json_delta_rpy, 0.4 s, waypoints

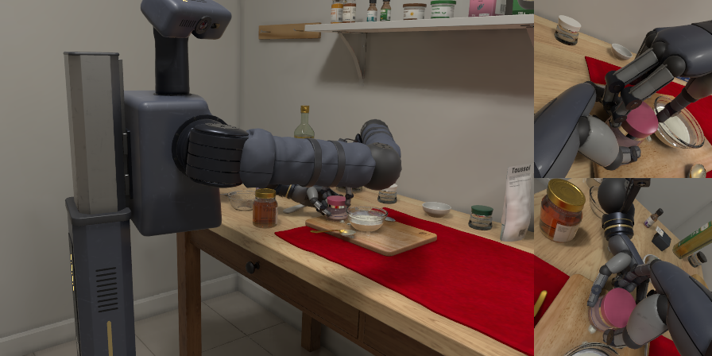R 538 100 842, -1 1 -100, -20 98 1, 66, tips 15 6 125, 24 87 126, 6 87 126, -10 40 66, -21 39 60. L 539 105 802, 20 -88 -42, -98 -22 1, 52, tips 15 -13 124, 24 -79 126, 6 -82 126, -10 -43 56, -22 -42 51. Base. Camera -241 -1083 1230, 42 88 -23, 90 -43 2

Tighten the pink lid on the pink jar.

{"right": {"position": {"x": 0.1, "y": 0.4, "z": -2.1}, "rotation": {"roll": 0.0, "pitch": -0.4, "yaw": 11.9}, "thumb": {"thumb_x": -0.1, "thumb_y": 0.2, "thumb_z": 0.0}, "index": {"index_x": 0.0, "index_y": 0.2, "index_z": 0.0}, "middle": {"middle_x": 0.0, "middle_y": 0.7, "middle_z": 0.0}, "ring": {"ring_x": 0.0, "ring_y": 0.0, "ring_z": -0.2}, "little": {"little_x": -0.7, "little_y": 0.1, "little_z": -0.4}}, "left": {"position": {"x": 0.2, "y": -0.2, "z": -0.3}, "rotation": {"roll": 0.3, "pitch": 0.0, "yaw": -0.2}, "grip": 0.40, "thumb": {"thumb_x": 3.2, "thumb_y": -40.6, "thumb_z": -12.2}, "index": {"index_x": -2.0, "index_y": 21.7, "index_z": -4.3}, "middle": {"middle_x": -0.7, "middle_y": 20.9, "middle_z": -5.1}, "ring": {"ring_x": -0.1, "ring_y": -0.1, "ring_z": -0.4}, "little": {"little_x": 0.4, "little_y": 1.1, "little_z": 0.5}}}
